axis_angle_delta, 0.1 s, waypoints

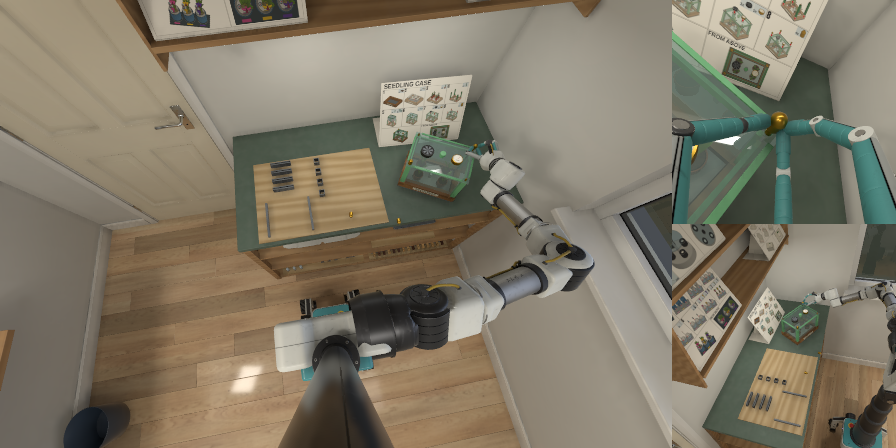R 637 -734 204, 78 -22 -58, -25 -97 2, 8, tips 0 -21 197, 4 4 198, -4 1 198. Base. Camera 30 -23 1162, 36 -5 -93, -17 -99 -1

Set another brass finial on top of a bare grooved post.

position: 0.0 0.0 -1.2; rotation: -0.54 0.83 0.12 0.9; gripper: 0.9; thumb: 0.0 1.0 -0.3; index: -1.2 -0.7 -0.6; middle: 1.2 -0.6 -0.6
base: -0.1 0.1 0.0
